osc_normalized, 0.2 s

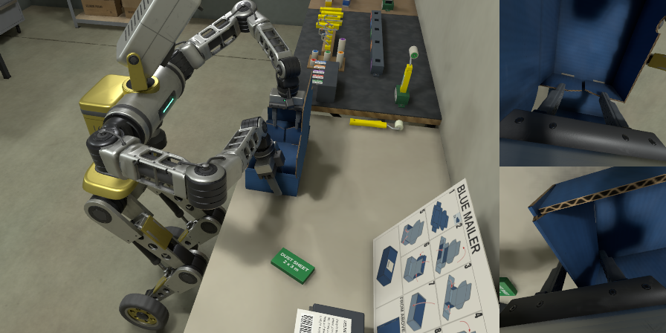R 449 -23 818, 38 1 -93, -1 100 0, 59. L 422 222 866, 1 0 -100, -100 -1 -1, 65. Base. Camera 579 -882 1658, -19 72 -66, 97 24 -1

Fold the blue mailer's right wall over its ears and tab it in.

[0.020, -0.010, -0.020, 0.003, -0.024, 0.001, 0.66, 0.000, 0.000, 0.000, 0.000, 0.000, 0.000, -0.18, 0.000, 0.000, 0.000]
